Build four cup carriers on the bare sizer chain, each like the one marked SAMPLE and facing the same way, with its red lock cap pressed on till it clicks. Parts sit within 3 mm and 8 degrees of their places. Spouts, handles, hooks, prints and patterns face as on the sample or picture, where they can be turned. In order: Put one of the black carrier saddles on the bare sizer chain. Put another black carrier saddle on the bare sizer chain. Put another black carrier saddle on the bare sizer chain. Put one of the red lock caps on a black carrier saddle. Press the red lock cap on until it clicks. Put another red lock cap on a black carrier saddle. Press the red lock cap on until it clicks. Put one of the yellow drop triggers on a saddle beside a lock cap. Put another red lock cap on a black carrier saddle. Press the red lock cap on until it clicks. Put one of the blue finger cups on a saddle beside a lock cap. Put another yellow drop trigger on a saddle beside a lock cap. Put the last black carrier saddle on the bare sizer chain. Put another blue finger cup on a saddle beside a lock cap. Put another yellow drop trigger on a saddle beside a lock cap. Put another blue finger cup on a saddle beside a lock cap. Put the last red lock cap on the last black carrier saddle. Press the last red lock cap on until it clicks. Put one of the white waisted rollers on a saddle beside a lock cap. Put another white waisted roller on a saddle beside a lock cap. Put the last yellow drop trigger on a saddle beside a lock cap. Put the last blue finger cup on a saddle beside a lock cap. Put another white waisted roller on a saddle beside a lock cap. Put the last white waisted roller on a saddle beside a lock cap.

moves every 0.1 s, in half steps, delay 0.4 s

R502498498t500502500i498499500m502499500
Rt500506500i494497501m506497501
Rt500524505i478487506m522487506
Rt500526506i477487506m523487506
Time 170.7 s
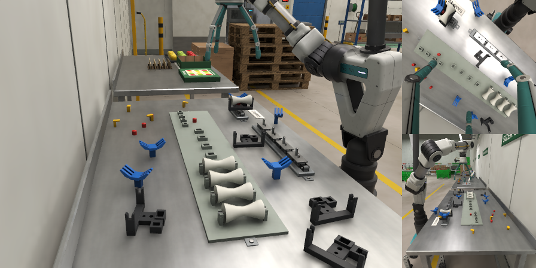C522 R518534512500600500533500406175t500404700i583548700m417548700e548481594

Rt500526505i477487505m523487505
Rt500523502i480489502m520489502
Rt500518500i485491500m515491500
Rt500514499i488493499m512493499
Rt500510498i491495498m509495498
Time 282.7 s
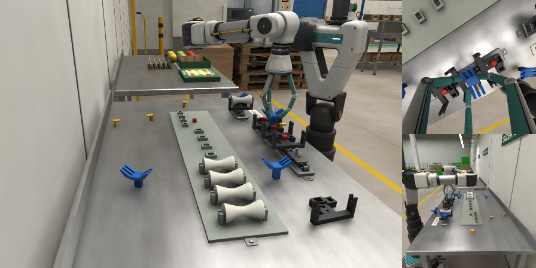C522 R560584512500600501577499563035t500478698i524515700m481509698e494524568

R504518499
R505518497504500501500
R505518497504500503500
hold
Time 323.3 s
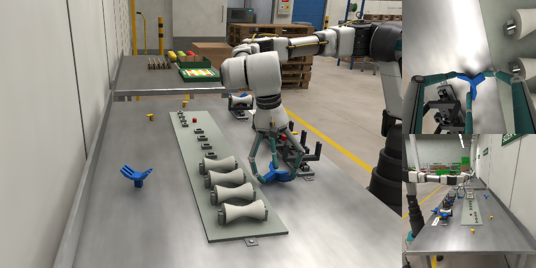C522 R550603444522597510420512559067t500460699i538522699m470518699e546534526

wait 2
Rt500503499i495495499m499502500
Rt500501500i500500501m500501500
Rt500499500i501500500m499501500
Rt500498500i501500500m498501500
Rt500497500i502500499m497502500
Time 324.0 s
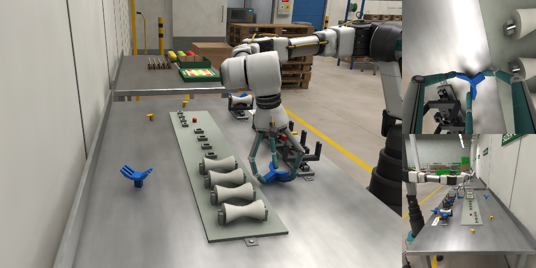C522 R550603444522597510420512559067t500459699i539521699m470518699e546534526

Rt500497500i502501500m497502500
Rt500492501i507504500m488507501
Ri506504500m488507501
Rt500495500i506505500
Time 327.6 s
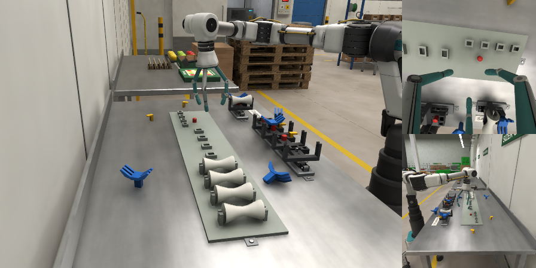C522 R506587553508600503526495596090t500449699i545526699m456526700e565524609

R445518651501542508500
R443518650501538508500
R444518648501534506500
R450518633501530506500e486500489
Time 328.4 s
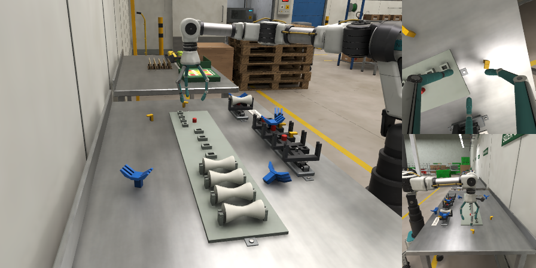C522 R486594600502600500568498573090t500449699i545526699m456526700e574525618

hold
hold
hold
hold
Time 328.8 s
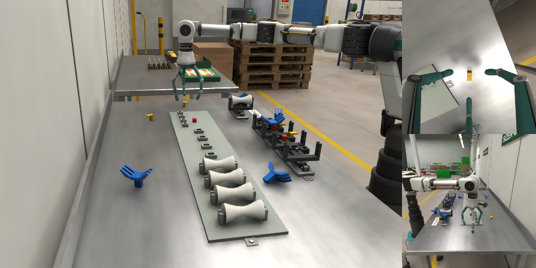C522 R482596611501600500574499568090t500449699i545526699m456526700e572524617

hold
hold
R504494499
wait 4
R505514497t500506500i495497500m505497500
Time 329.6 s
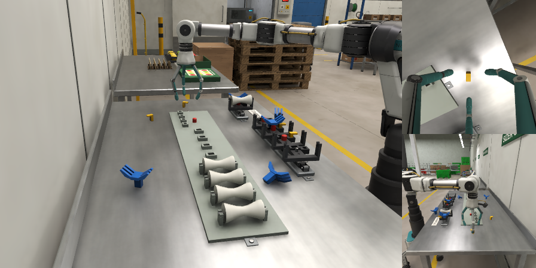C522 R482595612500600500574499567090t500449699i545526699m456526700e572524617

R507530497t500511500i490494500m510494500
R507538497t500512500i490494500m510494500
R507534497t500512500i490494500m510494500
R504522499t500512500i490494500m510494500
R504510499t500512500i490494500m510494500
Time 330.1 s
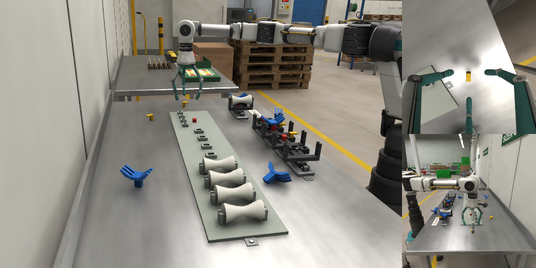C522 R482596612500600500574499567084t500452699i542525699m458524700e572524617

Rt500512500i490494500m510494500
Rt500505500i490494500m510494500
Rt500505500i496498500m504497500
Rt500503500i496498500m503498500
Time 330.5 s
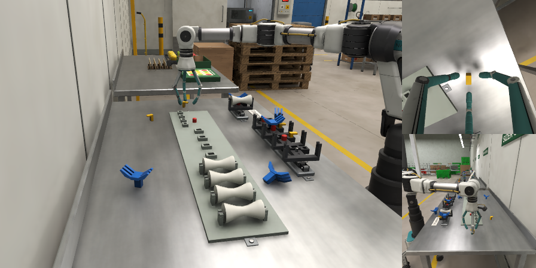C522 R482602612501600501574499567052t500468699i529517699m472517700e572525617

Rt500504499i496498499m504498499
Rt500502500i497498500m504498500
Rt500504500i497498500m504498500
Ri497498501m504498501
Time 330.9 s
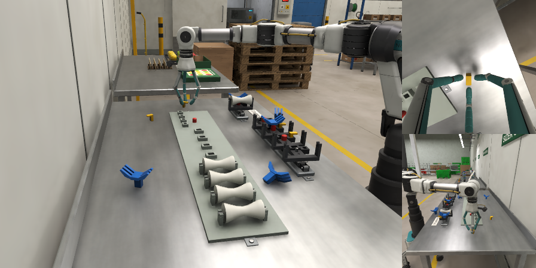C522 R482602612500600500574499567031t500478699i519511699m481511700e572525617

Rt500504500i497498500m504498500
Rt500504500i496498500m505497500
Rt500504500i496497500m505497500
Rt500504500i496498500
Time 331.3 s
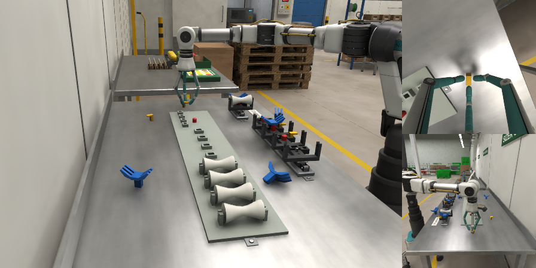C522 R482602612500600500574499567022t500482699i515509699m486508699e572525617

Rt500502499i497498498m504498498
Rt500506498i492495497m509495496
Rt500508497i490494496m511493495
R504488499m510494496
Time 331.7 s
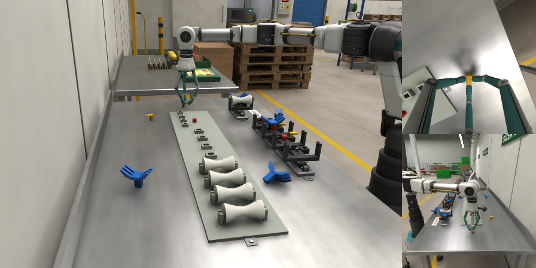C522 R482602612500600500574499567014t500486699i512507700m490506700e572525617

R504468499
R509444494500498500500m509495496
R522424481
R543416465500496500500
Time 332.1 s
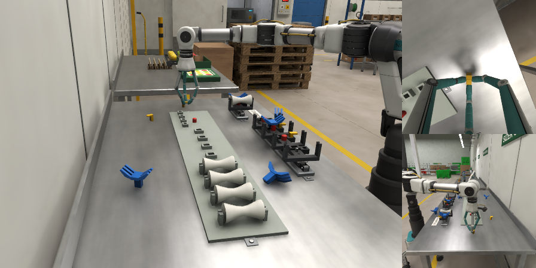C522 R482602612500600500574499567011t500487699i511507699m491505699e572525617

R571420441500492500500
R595428423500488500500
R609434409500484500500
R615438402500482498500
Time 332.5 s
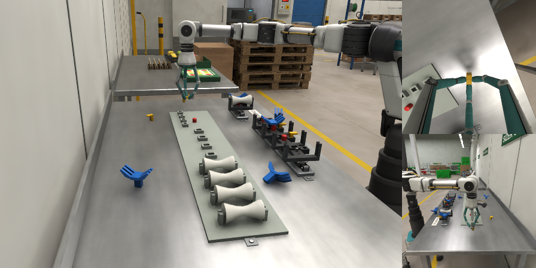C522 R483594610500600500573500568011t500487699i511507699m492505699e573524618

R617442401500482498500
R619444399500480498500
R621448399500478498500
R621454399500476498500
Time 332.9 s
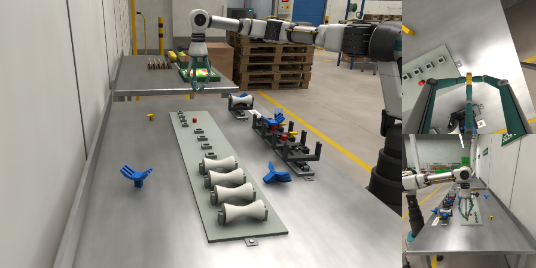C522 R497583599499600501569500572011t500487699i511507699m492505699e581523624

R622468397501476496500i490493496m508494497
R623482398501476496500e509506508
R624492396501476496500
R624502396499476496500
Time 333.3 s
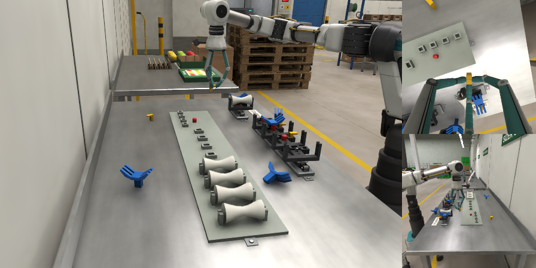C522 R515575584499600502561499579011t500487699i511507699m492505699e588523629

R624516396498476498500
R622528397498478498500
R621536399500480498500
R617542401500482498500
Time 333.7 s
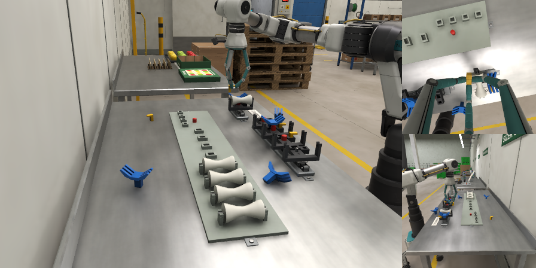C522 R533572568500600503550498587011t500487699i511506699m491505699e590523630

R610546408500486498500
R595550421498488498500
R568554447
R542550469
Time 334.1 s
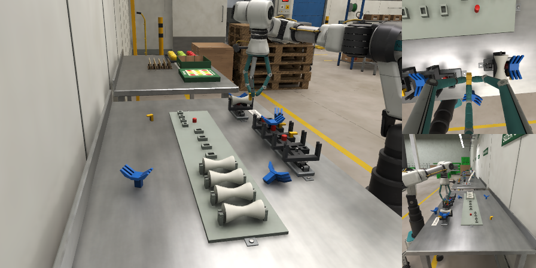C522 R552577552500600503539497592011t500487699i511506699m491505699e588523629

hold
hold
R505504497
hold
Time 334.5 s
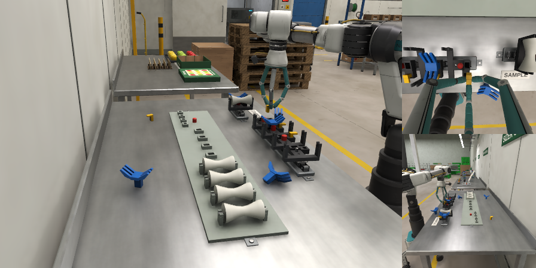C522 R565585540500600503534497594011t500487699i511506699m491505699e581523624

hold
hold
hold
hold
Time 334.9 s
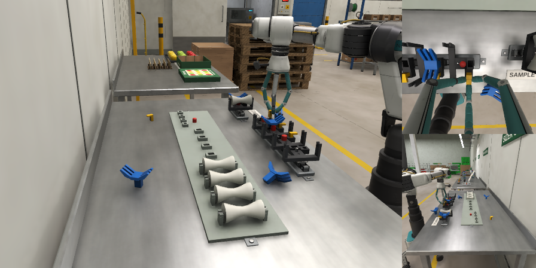C522 R567588539501600502533497594011t500487699i511506699m491505699e581524624

R502498500
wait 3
R502498498500498500500
R504500499
R506500499500496502500
Ri491493496m508496497
R506502501
R504506499
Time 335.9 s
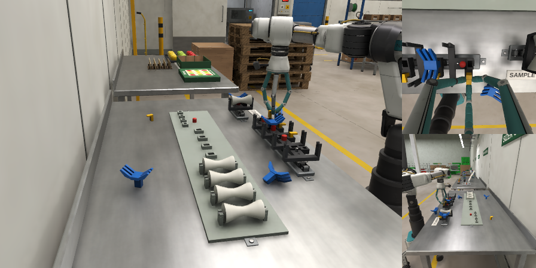C522 R566589539501600502533497594011t500487699i511506699m491505699e581524624

R504508499
R504510499
R504512499
R504514501498500502500
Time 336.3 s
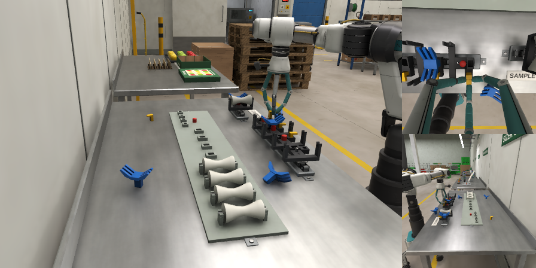C522 R567589539500600502532498595011t500487699i511506699m491505699e581524625

R504514501497500504500
R504512501
R504506499497500504500
hold
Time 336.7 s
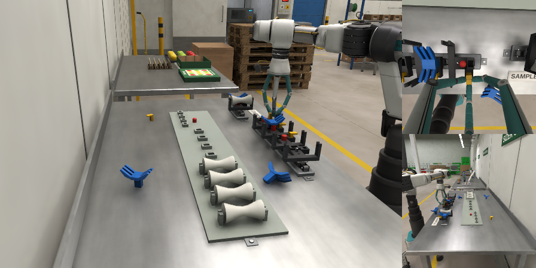C522 R567591539500600502531498595011t500487699i511506699m491505699e582524625

Rm507495497
hold
R502498498
hold
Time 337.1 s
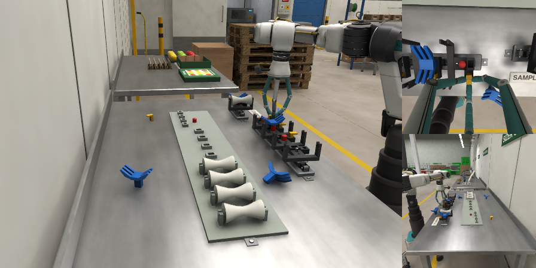C522 R567593539499600501531500595011t500487699i511506699m491505699e583524626

Rt500505498i492495497m505496498
Rt500502499i497498499m502499499
R502498498500498500500t500499500i501500500m500501500
Rt500499500i501501500m499501500
R502494498500500500500t500498500i502501500m499501500
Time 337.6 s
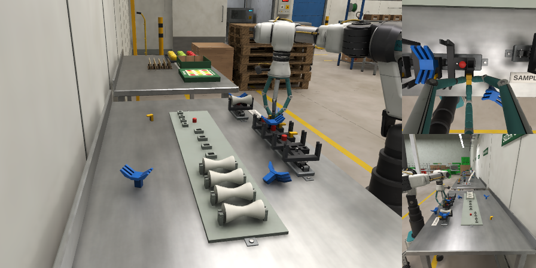C522 R567593539498600500531500595011t500487699i511506699m491505699e583524626

R504480499t500498500i502501500m498501500
R504460499t500495500i505502500m494503500
R504432499t500489500i509505500m488507500
R502410500500500498500t500485500i513508500m485509500
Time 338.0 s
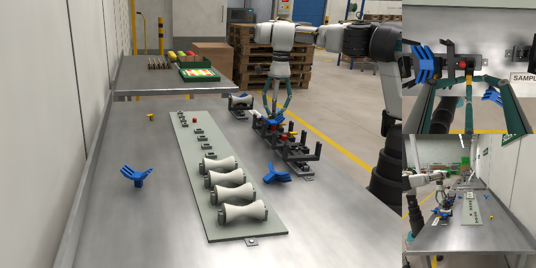C522 R567593539498600500531500595014t500485699i513507699m490506699e583524626

R502410498t500485500i513508500m486508500
R502426498501500496500t500492500m491505500
R502452498
hold
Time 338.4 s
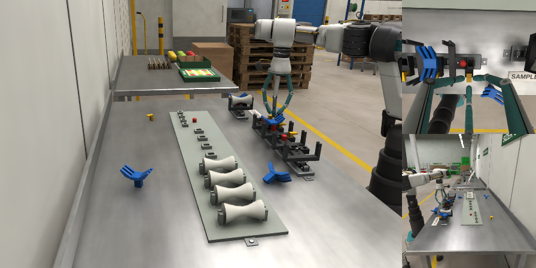C522 R567589539498600500531500595027t500479699i518510699m484509699e583523626

hold
hold
hold
hold
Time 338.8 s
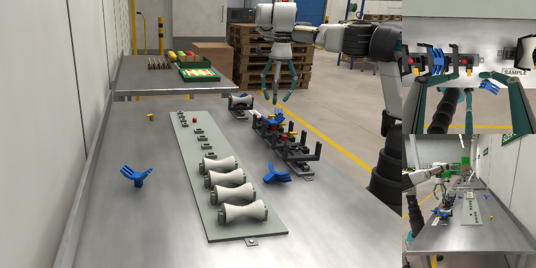C522 R567577539500600500531500595057t500465699i531518699m470518700e581522624

B502504500
B507515500
B513530501
B518542501
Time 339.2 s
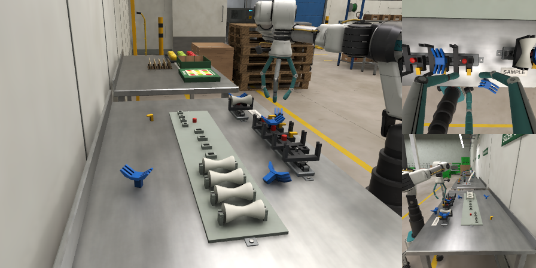C522 R567576539500600500531500595057t500465699i531518699m470518700e581522624

B519547501
B518542501
B513530501
B507513500
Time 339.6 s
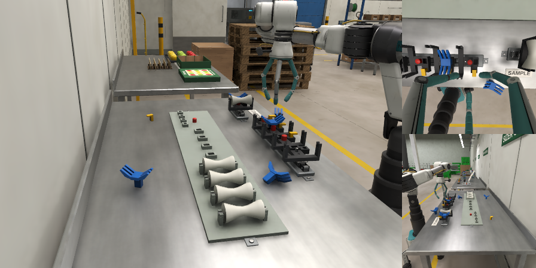C522 R567576532501600500531500595058t500465699i531518699m470518700e581522617

hold
hold
hold
hold
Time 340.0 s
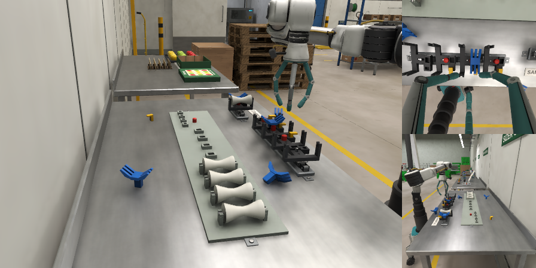C522 R573575510500600501531499595058t500465699i531518699m470518700e584522597

hold
hold
hold
hold
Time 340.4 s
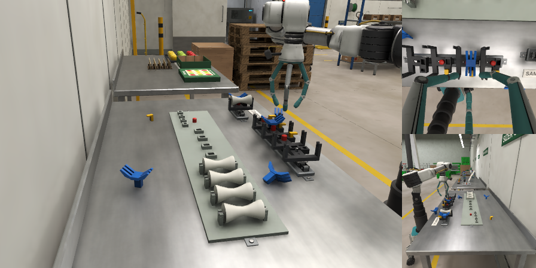C522 R570576515501600500531500595058t500465699i531518699m470518700e586522600

hold
hold
R505500517500496500500
R508500538500490500500
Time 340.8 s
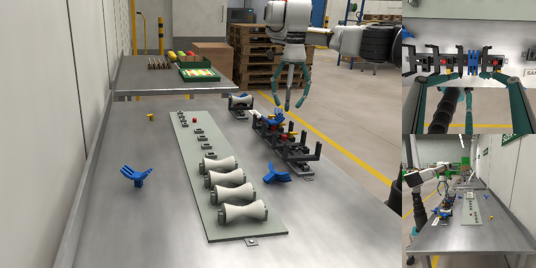C522 R571576513500600501531499595058t500465699i531518699m470518700e584522598

R514504571498478498500
R517506598499466496500
R520514619497452493500
R520520629497444493500e672500573
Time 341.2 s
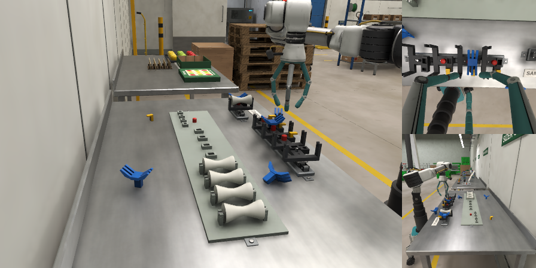C522 R571576514500600501530499595058t500465699i531518699m470518700e585522598

R522528632497440493500e670506558
R520536631497442495500
R521542625497446495500
R520546617497452495500
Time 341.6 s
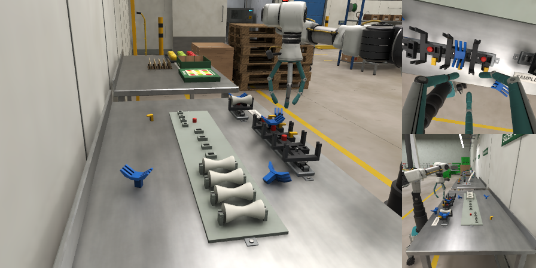C522 R573578529503600500512500599058t500465699i531518699m470518700e602522608

R518542596497464495500
R512536569498476498500e574506505
R507524540e542506501
R505512519e524510502
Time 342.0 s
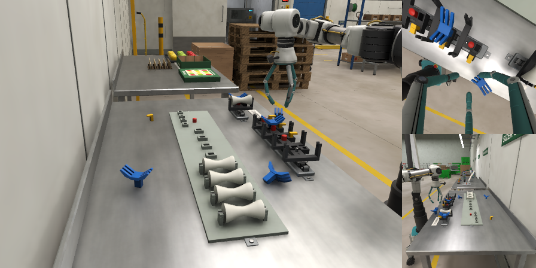C522 R576583549506600499482503598058t500465699i531518699m470518700e627522616

Re508502499
hold
hold
hold
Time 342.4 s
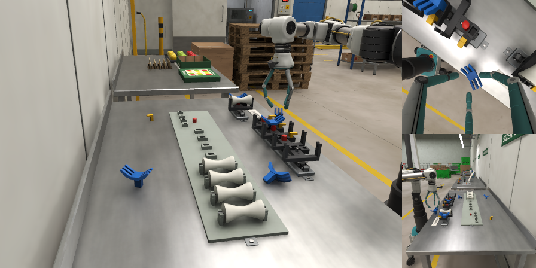C522 R578589560508600498469504595058t500465699i531518699m470518700e641523618

hold
hold
hold
R501496496
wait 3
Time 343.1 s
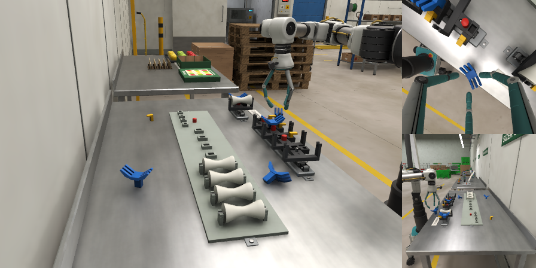C522 R578590561508600498469504595058t500465699i531518699m470518700e642523618

hold
R503512496
R503524494
R505538495
R503542496e504508501
R502538498
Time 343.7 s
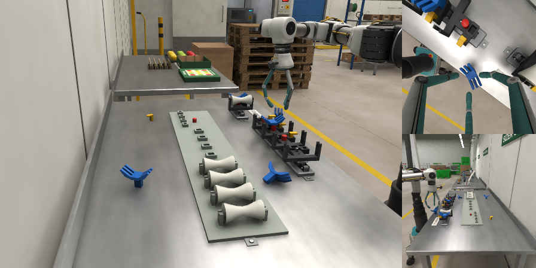C522 R578589561508600498469504595058t500465699i531518699m470518700e642523618

R502530498
R502518498
hold
hold
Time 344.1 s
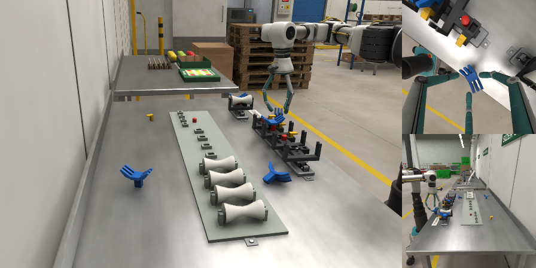C522 R578594560508600499469504595058t500465699i531518699m470518700e642523618

hold
hold
Rt500502500i498499500m502499500
Rt500507500i493496500m507496500
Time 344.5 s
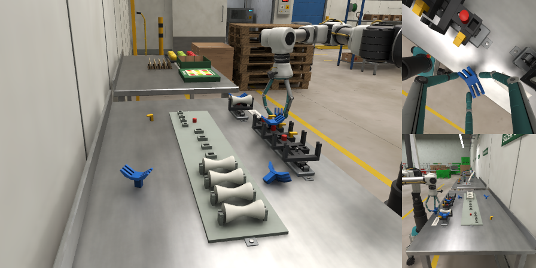C522 R578598560508600498469504595058t500465699i531518699m470518700e642524618

Rt500511500i490494500m510494500
Rt500511500i490494500m510494500
Rt500501501i499500500m501500500
Rt500501499i493496497m504499498
Rt500505498i487492496m509497497
